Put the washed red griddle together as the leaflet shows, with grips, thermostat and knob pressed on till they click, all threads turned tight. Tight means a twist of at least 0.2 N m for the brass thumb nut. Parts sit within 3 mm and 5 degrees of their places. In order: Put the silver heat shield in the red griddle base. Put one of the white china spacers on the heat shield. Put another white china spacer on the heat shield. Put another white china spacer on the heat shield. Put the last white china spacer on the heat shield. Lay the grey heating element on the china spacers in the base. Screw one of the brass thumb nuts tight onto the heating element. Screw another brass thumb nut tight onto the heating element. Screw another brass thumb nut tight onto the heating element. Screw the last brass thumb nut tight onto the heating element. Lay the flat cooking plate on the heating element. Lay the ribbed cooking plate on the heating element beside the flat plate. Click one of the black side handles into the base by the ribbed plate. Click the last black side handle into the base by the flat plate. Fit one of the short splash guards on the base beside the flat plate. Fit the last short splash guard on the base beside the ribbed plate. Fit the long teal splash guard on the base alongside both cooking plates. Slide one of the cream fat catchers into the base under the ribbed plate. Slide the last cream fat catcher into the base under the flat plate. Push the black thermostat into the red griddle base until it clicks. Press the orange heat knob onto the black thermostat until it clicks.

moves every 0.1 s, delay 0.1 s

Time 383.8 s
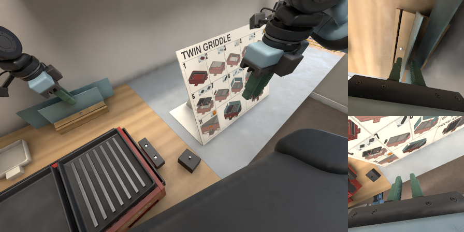C550 R550563319500600500591500541021e621535306 L409588340520596517435500576022e394540254 E475550

hold
hold
hold
hold
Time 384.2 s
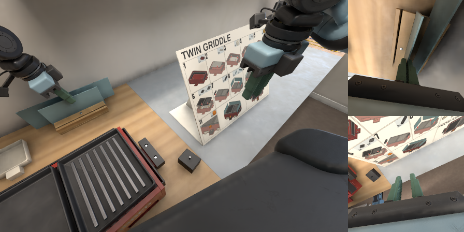C550 R550563319500600500591500541021e620535306 L409588340520597517435500576002e394540254 E475550

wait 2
L500487500
L501475498
L504470492500497500500
L508471484500493500500e487483486
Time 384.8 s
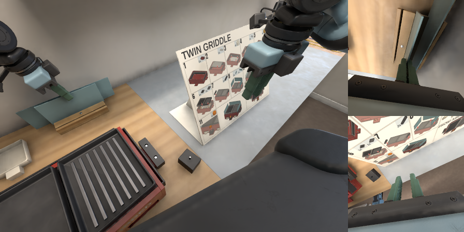C550 R550563319500600500591500541021e621535306 L410583340520597517435500576002e394537254 E475550

L513472474500489500500e481481479
L518474465500486500500
L520475461500484500500
L520475461500484500500
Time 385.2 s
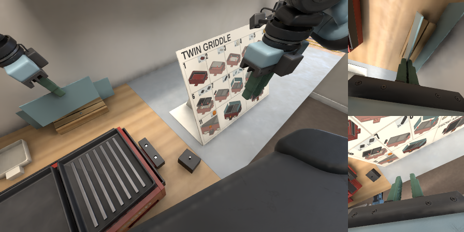C550 R550563319500600500591500541021e621535306 L415571329517597520424500565002e386530245 E475550

L521474461499483500500
L521475461499483499500e491481479
L522476464500483499500
L524478466500482500500
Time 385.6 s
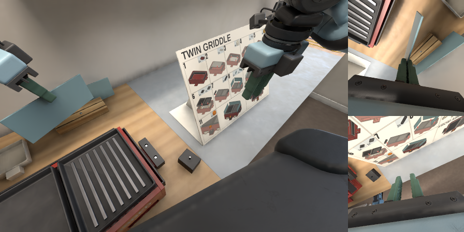C550 R550563319500600500591500541021e621535306 L425560312511597524410500543002e380523235 E475550

L525480471499482500500
L526483478499482500500
L527487484500482500500
L528490489500482499500e514481509
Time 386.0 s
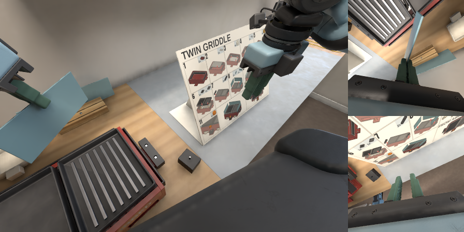C550 R550563319500600500591500541021e621535306 L435551299504597525401500517002e381515232 E475550

L529493494500482499500e517481512
L530496498500483500500e521483517
L531501502500483500500e524485520
L531504504500482500500e527486521
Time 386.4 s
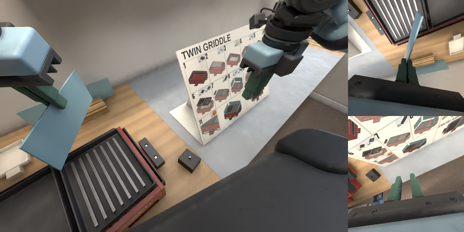C550 R550563319500600500591500541021e621535306 L448548296497597526400500490002e389507238 E475550

L531509505500482500500e528489521
L532512505500482499500
L533516503501482499500
L533519501501483500500
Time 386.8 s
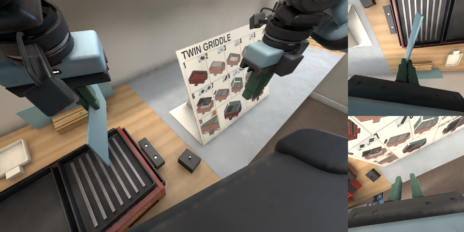C550 R550563319500600500591500541021e620535306 L460550298491597524406500467002e401502247 E475550

L532524497500483500500
L529526493500484500500
L523523492500487500500
L516517493500491499500
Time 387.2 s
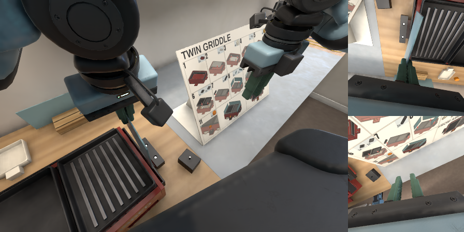C550 R550563319500600500591500541021e620535306 L476561297484597520420499441002e414502256 E475550

L508508496500495499500e508498503
L502502498
hold
hold
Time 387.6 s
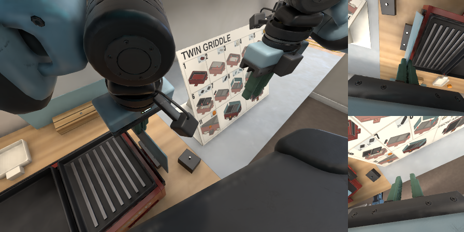C550 R550563319500600500591500541021e620535306 L481566295483597519425500434002e419502259 E475550

hold
L499500499501500501500
L497500497502501501500
L496499496502501501500
L496499495501500501500
